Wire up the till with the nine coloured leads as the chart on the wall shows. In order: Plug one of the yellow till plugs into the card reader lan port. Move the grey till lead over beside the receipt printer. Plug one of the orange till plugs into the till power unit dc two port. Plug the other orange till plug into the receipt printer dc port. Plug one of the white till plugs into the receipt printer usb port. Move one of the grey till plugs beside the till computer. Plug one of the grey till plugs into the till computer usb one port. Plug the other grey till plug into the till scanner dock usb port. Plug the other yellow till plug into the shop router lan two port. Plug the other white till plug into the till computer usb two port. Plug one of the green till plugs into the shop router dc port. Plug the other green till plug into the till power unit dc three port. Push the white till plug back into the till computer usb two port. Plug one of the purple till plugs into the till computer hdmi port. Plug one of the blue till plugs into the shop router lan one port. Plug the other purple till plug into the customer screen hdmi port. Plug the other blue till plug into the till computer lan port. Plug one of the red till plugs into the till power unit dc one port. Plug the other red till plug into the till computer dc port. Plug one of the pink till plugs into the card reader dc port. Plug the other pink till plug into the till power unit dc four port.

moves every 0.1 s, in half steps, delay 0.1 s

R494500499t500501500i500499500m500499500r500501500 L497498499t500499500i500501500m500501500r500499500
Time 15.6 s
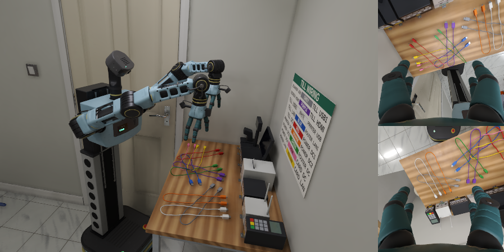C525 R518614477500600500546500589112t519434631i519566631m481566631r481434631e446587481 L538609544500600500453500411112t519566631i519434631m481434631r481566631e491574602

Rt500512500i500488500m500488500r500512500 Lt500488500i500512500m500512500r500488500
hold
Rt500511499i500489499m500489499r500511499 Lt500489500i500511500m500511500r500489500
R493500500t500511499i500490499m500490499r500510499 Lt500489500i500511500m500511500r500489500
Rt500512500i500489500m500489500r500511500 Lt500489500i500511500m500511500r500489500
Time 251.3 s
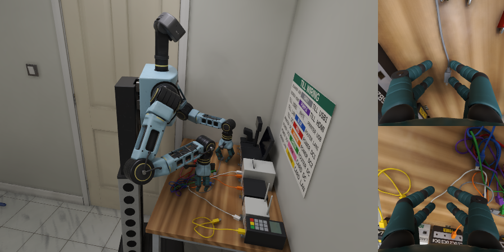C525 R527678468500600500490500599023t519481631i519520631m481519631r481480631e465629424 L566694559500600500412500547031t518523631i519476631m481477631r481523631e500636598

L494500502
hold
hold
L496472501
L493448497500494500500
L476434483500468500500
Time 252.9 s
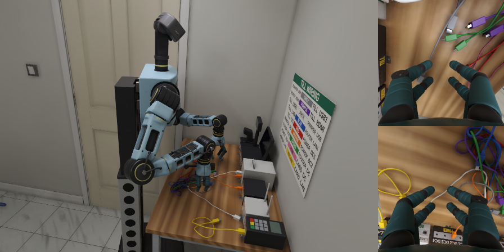C525 R527678468500600500490500599023t519481631i519520631m481519631r481480631e465629424 L552683547501600500402501482031t518523631i519476631m481477631r481523631e489642589

hold
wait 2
B498498490
B495495473
B492492455
B491490444
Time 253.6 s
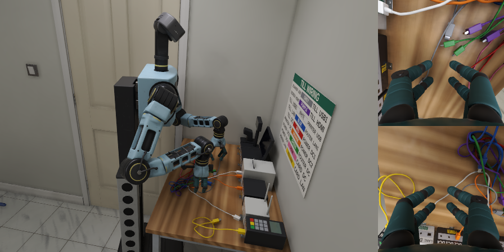C525 R522678462500600500497500600023t519481631i519520631m481519631r481480631e456629421 L552683539500600500401500490031t518523631i519476631m481477631r481523631e492642585

B490489439
B490490443
B492492455
B495495472
hold
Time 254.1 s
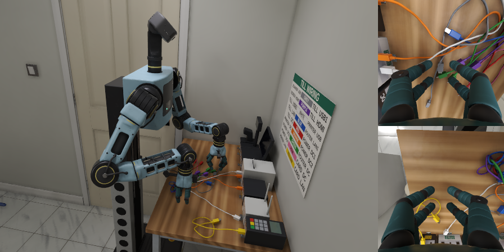C525 R505678446500600500515500599023t519481631i519520631m481519631r481480631e435629419 L549683516501600500400501508031t518523631i519476631m481477631r481523631e499641573

hold
hold
hold
hold
hold
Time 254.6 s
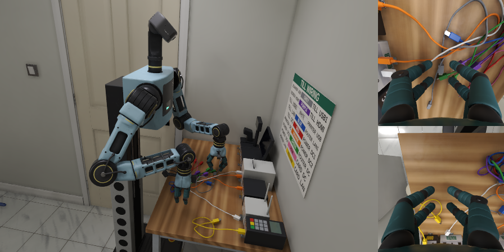C525 R506678446500600500515500599023t519481631i519520631m481519631r481480631e434629419 L550683516501600500400501508031t518523631i519476631m481477631r481523631e499642573

hold
hold
L500504524500502507500t500499500i500502500m500501500r500499500
L501510548501502516500t500497499i500505499m500505499r500495499
L501516572502504523500t500500501i500500501m500500501r500500501
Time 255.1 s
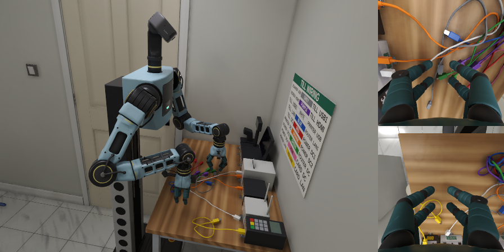C525 R506678446500600500515500599023t519481631i519520631m481519631r481480631e434629419 L550684519497600500400497508028t518522631i519478631m481478631r481522631e499641574

L502520587502504528500t500495499i500507498m500507498r500493498
L502522594503504529500t500501501i500499501m500499501r500501501
L501524597503504529500t500501500
L503528595504506531500i500497501m500497501r500503501
L502534587503506532500
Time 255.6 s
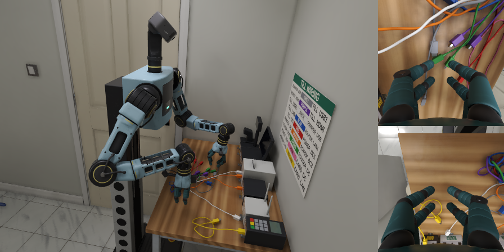C525 R506678446500600500515500599023t519481631i519520631m481519631r481480631e434629419 L550689538477597502403477511027t518522631i519479631m481479631r481521631e501640582

L502542562503504529500
L502546535503502525500
L502534513504500517500
L504518499
L511506485501500502500
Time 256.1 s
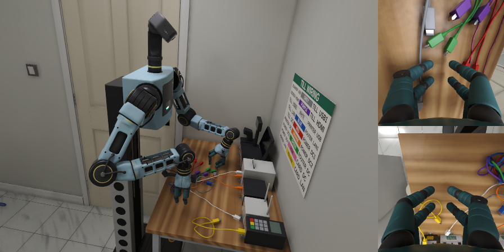C525 R506678446500600500515500599023t519481631i519520631m481519631r481480631e434629419 L551696546461592505409461512028t518522631i519478631m481478631r481522631e506638581

L520502469
L520500452
L515500441
L504498432
L494498429
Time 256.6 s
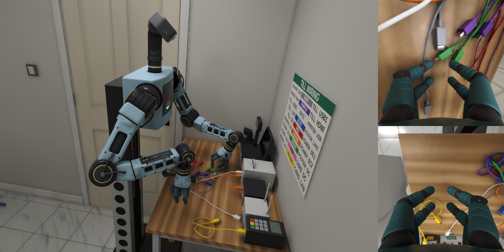C525 R506678446500600500515500599023t519481631i519520631m481519631r481480631e434629419 L554697536461592505409461512028t518522631i519478631m481478631r481522631e511637573

L489498428
L487498429
L488498433
L488500440499500496500
L489502456497500485500
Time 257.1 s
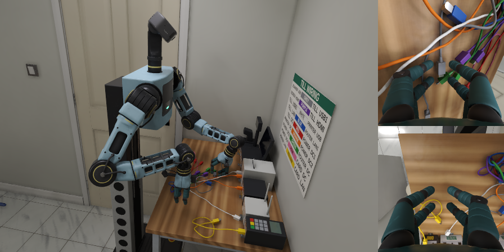C525 R506678446500600500515500599023t519481631i519520631m481519631r481480631e434629419 L552697520462592505408462512028t518522631i519478631m481478631r481522631e512636564

L487504475495500472500
L488504489494500460500
L484506494494500453500
L485506496494500453500
L487506495494500456500
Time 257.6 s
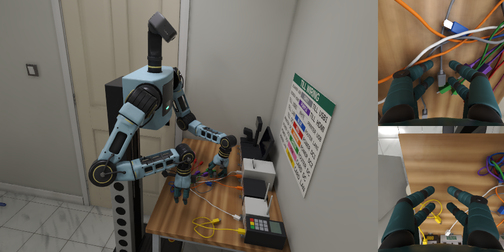C525 R506678446500600500515500599023t519481631i519520631m481519631r481480631e434629419 L550698518487599502402487513028t518522631i519478631m481478631r481522631e502641570

L491504497494500470500
hold
L497500499
hold
hold
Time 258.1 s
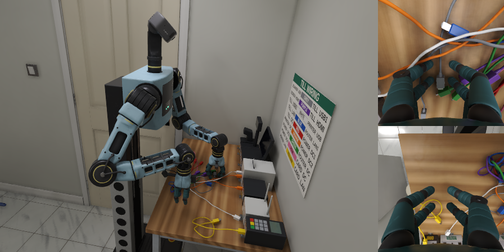C525 R506678446500600500515500599023t519481631i519520631m481519631r481480631e434629419 L550698517500600499401500513028t518522631i519478631m481478631r481522631e498642574

hold
Lt500495500i500505500m500505500r500495500
hold
Lt500495500i500505500m500505500r500495500
Lt500495500i500505500m500505500r500495500
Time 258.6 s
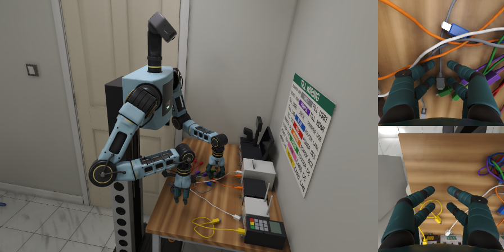C525 R506678446500600500515500599023t519481631i519520631m481519631r481480631e434629419 L550698517500600500401500513019t518517631i519482631m481482631r481517631e498642574

Lt500495500i500505500m500505500r500495500
Lt500495500i500505500m500505500r500495500
Lt500495500i500505500m500500499r500499500
Lt500495500i500505500m500500499r500500499
Lt500495500i500505500r500500499
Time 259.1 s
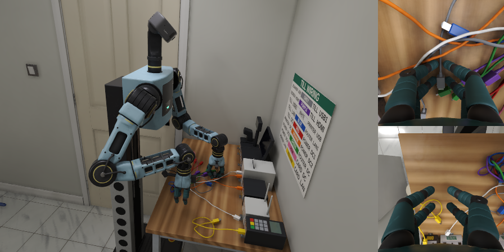C525 R506678446500600500515500599023t519481631i519520631m481519631r481480631e434629419 L550698517500600500401500513004t518510631i519489631m481484631r481515632e498642574

Lt500495500i500505500
Lt500495500i500505500
Lt500494500i500506500
Lt500493499i500507499
Lt500496498i500505498m500502500r500498499
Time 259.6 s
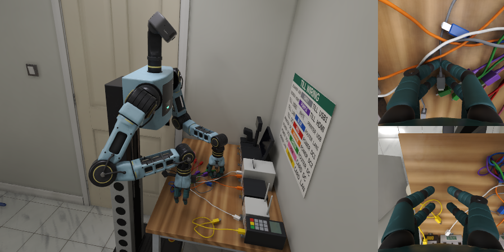C525 R506678446500600500515500599023t519481631i519520631m481519631r481480631e434629419 L550698517500600499401500513000t518506633i519491633m481484631r481516631e498642574

Lt500485492i500522488m500519492r500480492
Lt500475484i500536475m500534481r500466481
Lt500468477i500544463m500541470r500459470
Li500543464m500540471
Lt500471480r500460471
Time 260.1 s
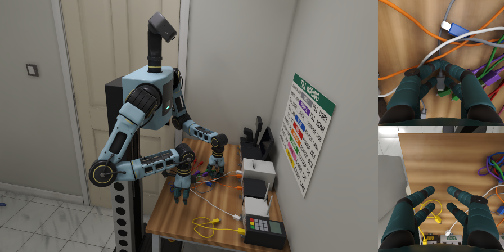C525 R506678446500600500515500599023t519481631i519520631m481519631r481480631e434629419 L550699517500600500401500513000t518502630i519493632m481487631r481513630e498642574

Lt500472480
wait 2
L498494501
L499474506502502499500
L503450515502504499500
L510440542500514500500
L517446571500526500500
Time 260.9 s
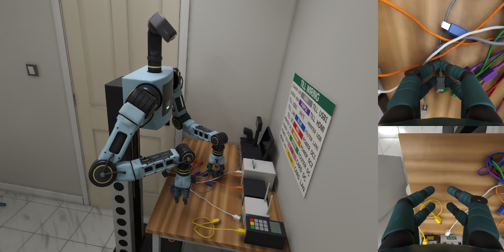C525 R506678446500600500515500599023t519481631i519520631m481519631r481480631e434629419 L550694518500600500401500514000t518502630i519493632m481487631r481513630e498642576

L522462594500536500500
L525476607500544500500
L529484612501552502500
L531488612501562502500
L536488609500574500500
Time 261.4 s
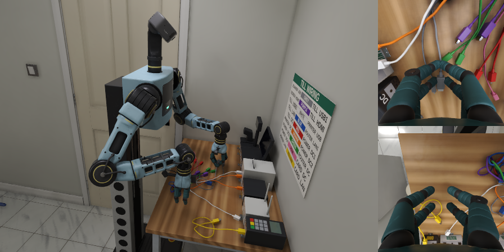C525 R506678446500600500515500599023t519481631i519520631m481519631r481480631e434629419 L555687538500600500409500542000t518502630i519493632m481487631r481513630e500637592

L538490608500584500500
L539490602500594500500
L540490596500598500500
L539490592502600499500
L541490591502600499500
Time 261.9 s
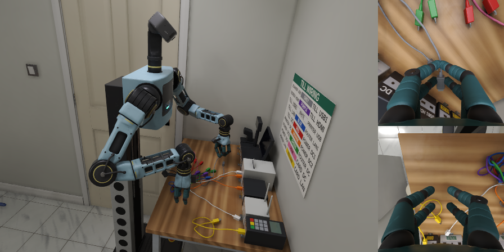C525 R506678446500600500515500599023t519481631i519520631m481519631r481480631e434629419 L563685559500600499451500587000t518502630i519493632m481487631r481513630e504627608

L549500585502598499500
L558510577500590500500
L563526552500566500500
L560534527500538500500
L540528509502516499500
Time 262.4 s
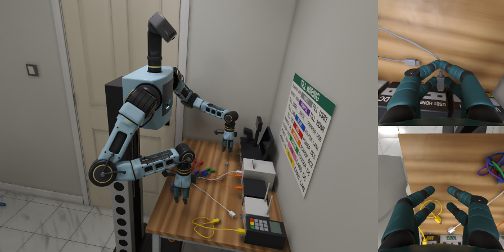C525 R506678446500600500515500599023t519481631i519520631m481519631r481480631e434629419 L575688574499600499510501599000t518502630i519493632m481487631r481513630e511621611

L519516499502506499500m500540471
L503504498
hold
hold
hold
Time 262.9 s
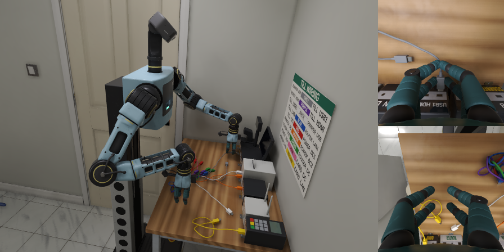C525 R506678446500600500515500599023t519481631i519520631m481519631r481480631e434629419 L579690574499600500515500599000t518502630i519493632m481487631r481513630e512621609

hold
hold
L501498497
hold
hold
L497500499
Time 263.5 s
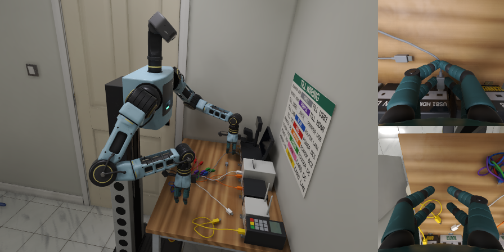C525 R506678446500600500515500599023t519481631i519520631m481519631r481480631e434629419 L579690574499600500515500599000t518502630i519493632m481487631r481513630e513621609

L497500499
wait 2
Le495508493
L499498498e486526480
Le475544464
Le470554450
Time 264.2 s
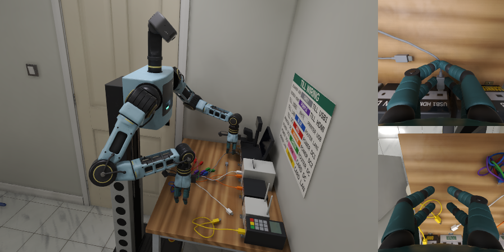C525 R506678446500600500515500599023t519481631i519520631m481519631r481480631e434629419 L579690574499600500515500599000t518502630i519493632m481487631r481513630e511625606

Le468554440
L497500502502500499500e470552433
Le478538447
hold
hold
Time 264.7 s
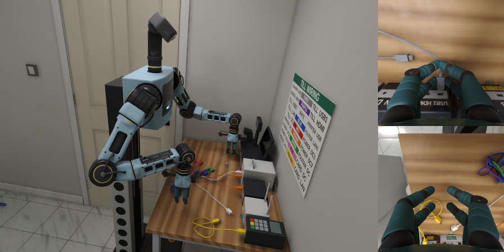C525 R506678446500600500515500599023t519481631i519520631m481519631r481480631e434629419 L579690574500600499515501599000t518502630i519493632m481487631r481513630e506634596

L498500501
hold
hold
L499498498501500502500
L503498498501500509500
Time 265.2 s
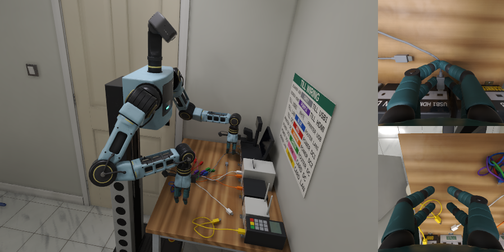C525 R506678446500600500515500599023t519481631i519520631m481519631r481480631e434629419 L579690574500600500515500599000t518502630i519493632m481487631r481513630e506634595

L508496497503500518500
L513494498503502525500
L517494496504502527500
L515494497
L512494496502500510500
